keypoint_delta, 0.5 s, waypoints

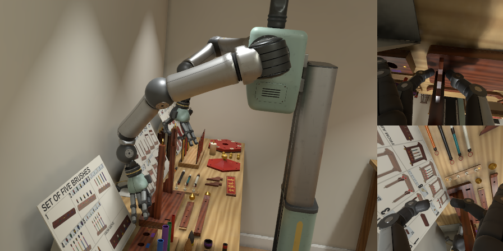R -24 501 1685, -17 99 3, 87 16 -48, 34, tips 0 -27 129, 23 103 129, 0 25 131, -23 102 129. L -93 689 1328, 41 90 -12, 17 6 98, 20, tips 0 20 145, 23 -99 132, 0 -18 147, -23 -101 130. Base. Camera 743, 2 25 97, 100 -9 0

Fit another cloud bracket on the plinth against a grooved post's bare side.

R500500500504501498496500502t500500500i500500500m500500500r500500500 L484336488478509502495505511t500500500i500497497m500500500r500499499 B500500500
